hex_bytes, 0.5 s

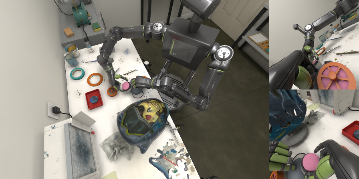R -107 719 414, 78 62 -12, -35 27 -90, 45, tips 15 6 125, 15 86 126, 6 44 68, -10 41 59, -21 41 54. L -31 716 419, -51 85 15, 81 53 -24, 0, tips 21 -44 81, 17 -50 125, 6 -43 74, -10 -41 66, -22 -39 59. Base. Camera 786, -4 88 47, 100 5 0

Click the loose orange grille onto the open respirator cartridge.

7BC8406967BE78F7E15FD8037968017FF8728018007FF82480280783D8067E9830800800800800800800FFF800800800800800800800800800800800800800800800800800800
